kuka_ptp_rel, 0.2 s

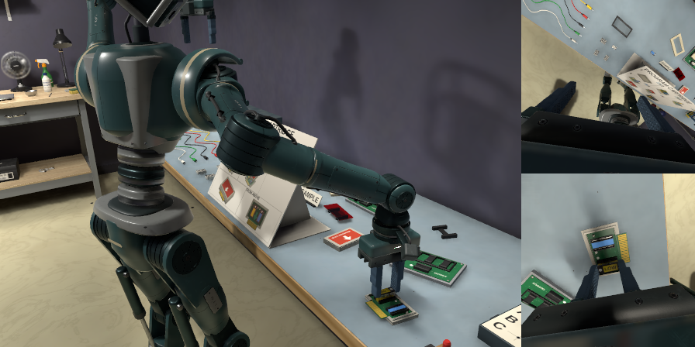R joints 98 129 -122 98 -98 65 -91, 100 -621 35, 0 2 -100, -88 47 1, 35. L joints 152 38 -119 97 -43 99 -129, 374 184 483, 0 0 -100, 0 -100 0, 110. Torso joints 472. Base. Camera -640 -963 585, 70 63 -35, 66 -75 -5

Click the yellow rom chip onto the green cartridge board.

R: PTP_REL {A1 0.29, A2 -0.15, A3 -1.14, A4 -0.34, A5 -0.31, A6 -1.16, A7 0.31}
R: GRIP(0.2)
